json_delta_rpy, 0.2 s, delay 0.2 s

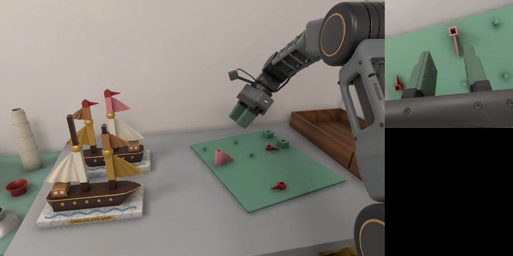R 577 45 940, -7 60 -79, 99 14 1, 38. Base. Camera -105 317 1240, 89 -17 -41, -19 -98 0

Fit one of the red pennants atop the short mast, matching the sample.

{"arm": {"position": {"x": 17.6, "y": -43.1, "z": -19.8}, "rotation": {"roll": -1.3, "pitch": -0.1, "yaw": 1.4}}}
